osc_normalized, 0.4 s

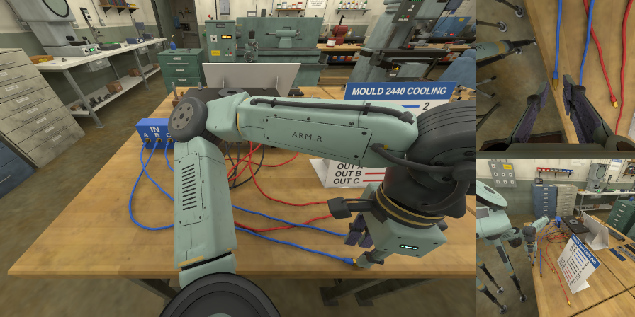R 288 -281 70, -6 -11 -99, 88 -47 0, 26. Base. Head -14 41. Camera 237 -21 405, 73 -19 -66, -25 -97 0

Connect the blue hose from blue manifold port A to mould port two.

[-0.008, -0.006, -0.040, 0.000, 0.000, 0.000, 0.57, 0.000, 0.000, 0.000, 0.000, 0.000]
